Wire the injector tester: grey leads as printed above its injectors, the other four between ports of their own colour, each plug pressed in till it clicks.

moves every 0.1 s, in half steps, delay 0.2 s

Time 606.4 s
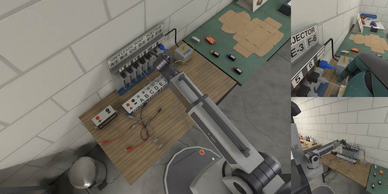C564 R521718420465585540576500565011t515526622i515569623m506536587r492531578l482532570e534679359

B491542500
B490548500
B489552500
B488555500
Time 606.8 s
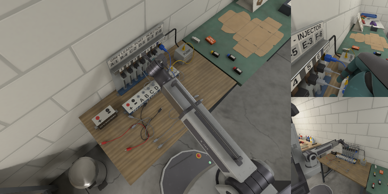C564 R511718411465585540576500565011t515526622i515569623m506536587r492531578l482532570e524679350

B488555500
B489555500
B490551500
B490545500
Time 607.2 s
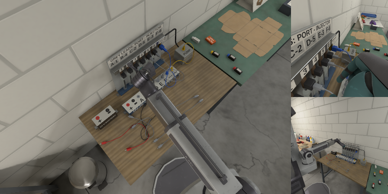C564 R493718395465585540576500565011t515526622i515569623m506536587r492531578l482532570e506679334

B492538500
B494529500
B496519500
B498510500
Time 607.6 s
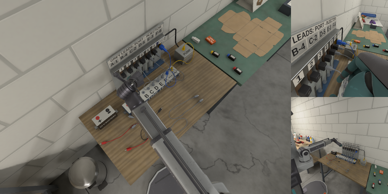C564 R478718382466585540576500565011t515526622i515569623m506536587r492531578l482532570e491679321

hold
hold
hold
hold
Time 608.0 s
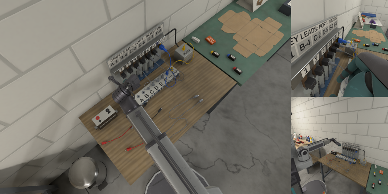C564 R474718379465585540576500565011t515526622i515569623m506536587r492531578l482532570e487679318

hold
hold
R517504497500502500500
R535508493499506501500
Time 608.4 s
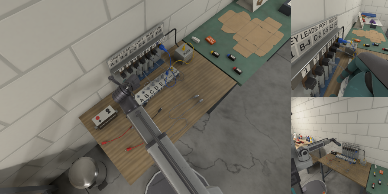C564 R474718379466585540576500565011t515526622i515569623m506536587r492531578l482532570e487679318

R558514487497516503500
R574522483493526504500
R591532480493536504500
R602540480493540504500
